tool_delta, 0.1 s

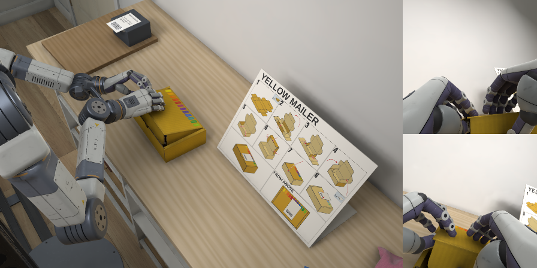R -171 943 905, 23 85 48, 82 -43 37, 55, tips 15 13 125, 21 83 125, 4 83 125, -13 84 122, -28 85 109. L -181 935 948, 84 39 -38, -54 73 -42, 0, tips 0 -40 122, 20 -48 123, 5 -55 126, -14 -61 122, -27 -50 109. Base. Camera 1907, 0 77 64, 100 0 0

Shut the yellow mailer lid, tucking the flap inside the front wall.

R499501503508500503487t500505500i500501500m500500499r500499500 L498508501498499499500t517467484i500510495m500518490r500508497l500500500 B500500500
